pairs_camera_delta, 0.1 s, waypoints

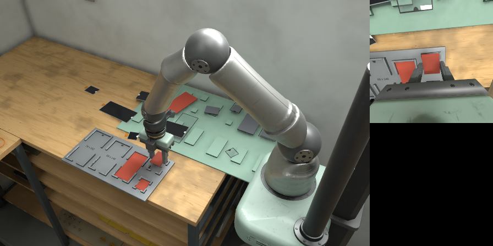R -94 122 1244, 2 73 69, 87 32 -36, 43. Base. Camera 990, -1 -73 -69

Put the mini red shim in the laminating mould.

position x=-4 y=+10 z=-3 rotation rx=-0.1 ry=+0.0 rz=+0.3 grip=-5 | base forward=+0 left=+0 turn_left=+0.0
